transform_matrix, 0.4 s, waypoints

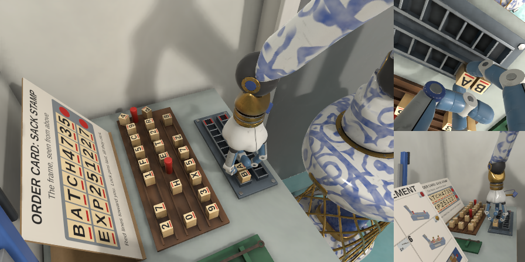R 370 -78 42, 0 -1 -100, 4 100 -1, 29, tips 0 29 102, 17 9 147, -17 9 147. Base. Camera 627 233 568, -29 -62 -73, -91 42 1
matrix: -0.999 0.042 0.003 0.370 0.042 0.999 -0.007 -0.078 -0.003 -0.007 -1.000 0.042; gripper: 0.029; thumb: 0.000 0.029 0.102; index: 0.017 0.009 0.147; middle: -0.017 0.009 0.147
base: 0.000 0.000 0.000

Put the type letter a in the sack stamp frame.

matrix: -0.999 0.042 0.003 0.370 0.042 0.999 -0.007 -0.078 -0.003 -0.007 -1.000 0.043; gripper: 0.037; thumb: 0.000 0.028 0.102; index: 0.024 0.013 0.147; middle: -0.024 0.013 0.147
